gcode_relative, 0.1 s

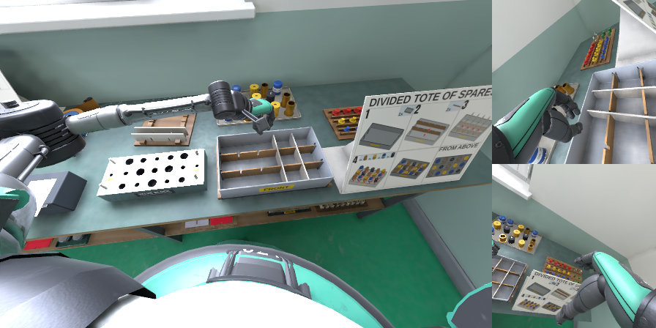R 418 -310 527, 0 0 -100, 100 0 0, 96, tips 15 -12 123, 21 106 124, 4 106 125, -13 107 122, -28 104 102. L 504 13 114, 12 -13 -98, -80 58 -17, 13, tips 15 -33 124, 23 -61 125, 6 -61 125, -10 -40 66, -21 -39 60. Base. Head 8 53. Camera 109 11 521, 52 9 -85, 14 -99 -1

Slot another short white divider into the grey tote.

T2 G91 G1 X6.0 Y7.5 Z-0.1 A0.1 B0.1 C4.1 S13.2
